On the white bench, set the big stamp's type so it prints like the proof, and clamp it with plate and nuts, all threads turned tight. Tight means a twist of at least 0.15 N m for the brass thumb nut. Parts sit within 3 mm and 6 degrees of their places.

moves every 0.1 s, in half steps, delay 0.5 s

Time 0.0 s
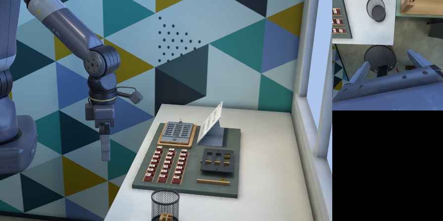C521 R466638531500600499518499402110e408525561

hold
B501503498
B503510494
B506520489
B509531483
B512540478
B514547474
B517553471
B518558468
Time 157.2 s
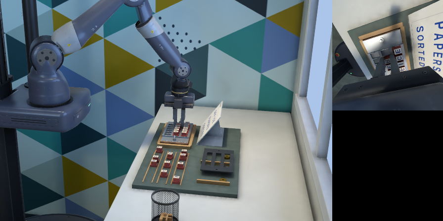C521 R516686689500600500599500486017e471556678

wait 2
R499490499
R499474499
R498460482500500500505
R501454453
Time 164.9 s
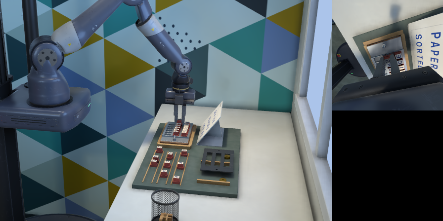C521 R516684694500600500599500487017e470556680

R499502499
R499500499
R499500499
hold
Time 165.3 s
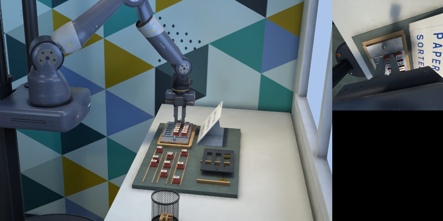C521 R516685694500600500599500488017e470557680

hold
R499500499500500500510
R499500499500500500504
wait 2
R499490499
R499472499
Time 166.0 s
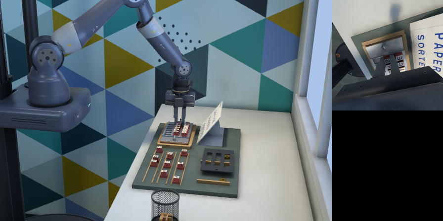C521 R516686694500600500599500487017e471557680

R496458482500516500505
R491454455500544500500
R488464421500570500500
R483482391500588500500
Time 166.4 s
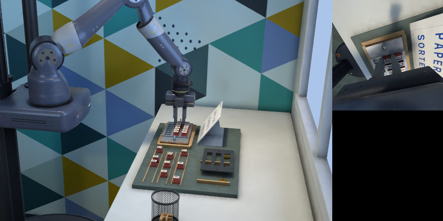C521 R516686694500600500599500487021e471558680

R480496377500598500500
R480500374500600500500
R480500372500600500500
R480500374500598500500
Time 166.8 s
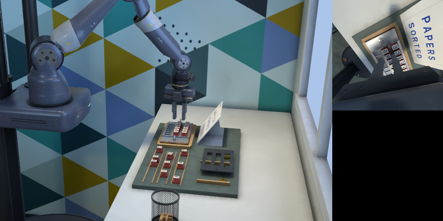C521 R516678687500600500594500466026e468552677

R482508384499594501500
R486520403499582501500
R489530431497564500500
R493534462497544500500
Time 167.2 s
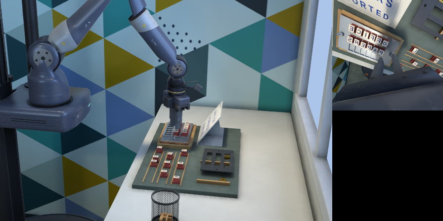C521 R512677660500600501546500411026e466547662

R497528486500526500500
R499520499500510500500
R497512500
R499508501
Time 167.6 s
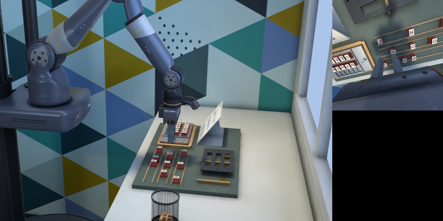C521 R508680637500600501482501402026e466548647

R500504500
hold
R497500500
hold
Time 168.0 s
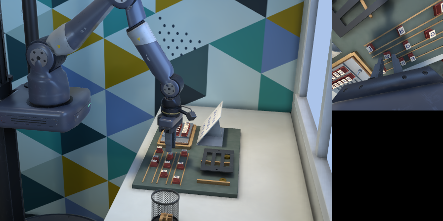C521 R508686634500600500466500406026e469552643

hold
hold
R500508500
R499516499
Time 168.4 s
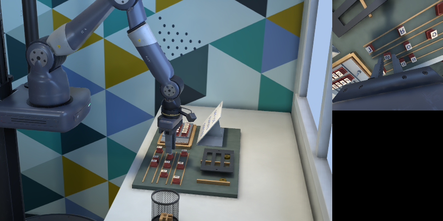C521 R508687634500600500466500406026e469553643

R499520499
R499518499
R500512500
R499506501
R497502500
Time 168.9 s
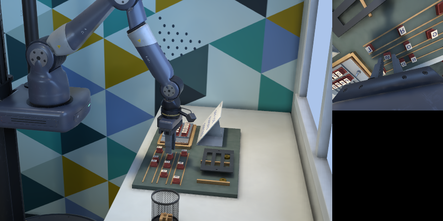C521 R508687634500600500466500406026e470554643

hold
R499500499500500500486
hold
hold
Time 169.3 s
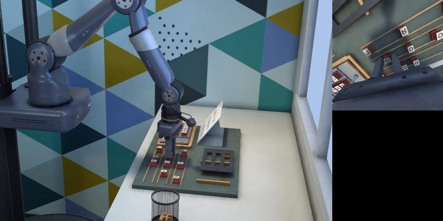C521 R508691634500600500466500406026e472557642

hold
hold
hold
R497480500
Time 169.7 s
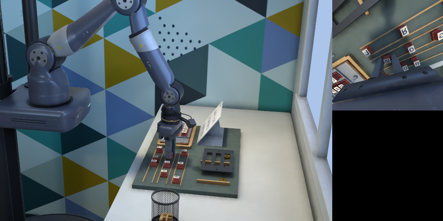C521 R508692634500600500466500406020e472557642

R497462503500504500500
R497442514500526500500
R498434531500552500500
R494448564500576500500
R491470592500594500500
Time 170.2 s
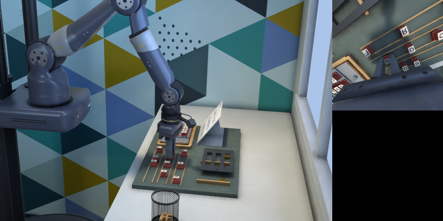C521 R508692634500600500466500406017e472557642

R490488605500600500500
R491496606500602500500
R491502592500588500500
R492506574501574499500
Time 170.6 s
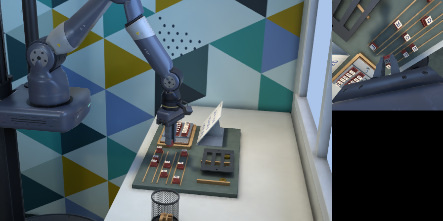C521 R507679639500600500441500419017e466549646

R493514547501554499500
R496520521501534501500
R499520507501516501500
R500514500
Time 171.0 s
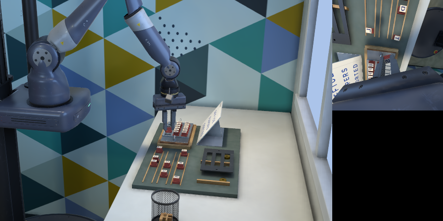C521 R506677661500600499402500479017e464545659

R499508499
R499504499
R499502499
hold
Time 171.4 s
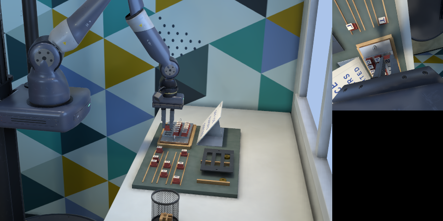C521 R505681671499600500401499514017e465547666

hold
R499500499
hold
hold
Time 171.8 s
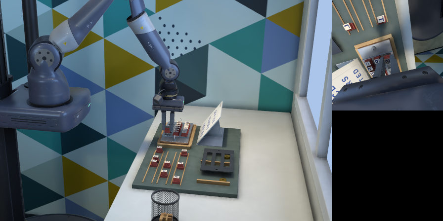C521 R505683671500600500401500514017e467549667

hold
R499500499501500499500
R499504499
R499506499501498499500
R499506499
R499506499
R497506500
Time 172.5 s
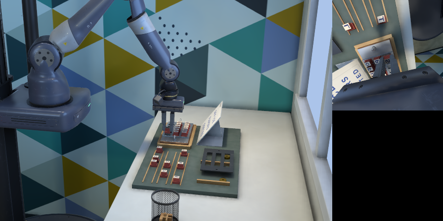C521 R505683671500600500401500514017e467549667

R497506500
R499506499
R499504499
hold
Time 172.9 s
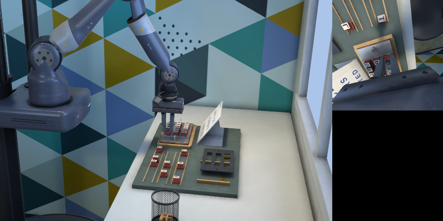C521 R505684670500600501401500513017e468550666

R499500499
hold
hold
R499500499500500500510
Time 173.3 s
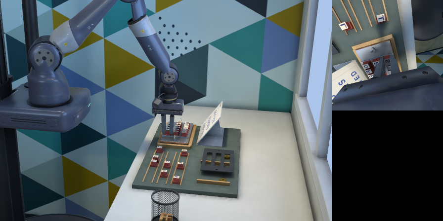C521 R505686671500600501401500513017e469551666

R499500499500500500504
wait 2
R499488499
R499470499
R498458479500500500505
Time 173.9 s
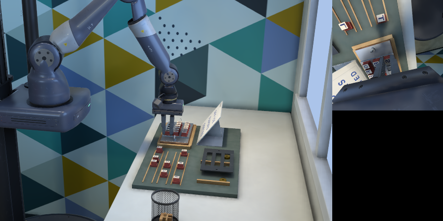C521 R505686670500600501401500513021e469551666

R499456443
R500466408
R500484383
R497496371
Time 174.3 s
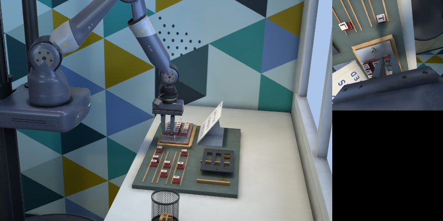C521 R505685670500600501401500513021e469551666

R500500368
R500506374
R499516384497502500500
R499526409
